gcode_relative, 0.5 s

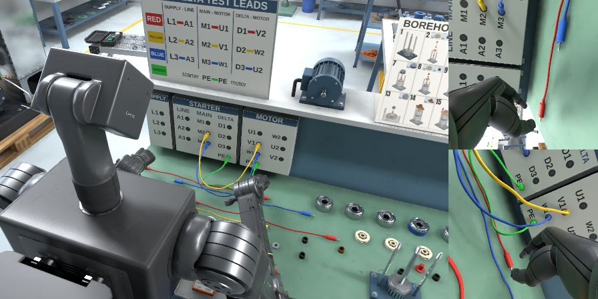R 583 -163 52, 32 -32 -89, 92 34 20, 12, tips 13 22 105, 12 56 105, 5 37 62, -8 34 56, -18 33 50. L 580 283 52, 37 55 -75, -92 34 -20, 12, tips 12 -22 104, 13 -57 105, 5 -36 62, -8 -34 55, -18 -32 50. Base. Camera -260 -311 889, 75 25 -61, 33 -94 2

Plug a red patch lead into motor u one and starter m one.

T1 G91 G1 X28.3 Y-0.3 Z-12.0 A-1.2 B5.7 C-15.3 S11.5
T2 G91 G1 X28.7 Y3.3 Z-11.2 A1.3 B5.3 C15.1 S12.1
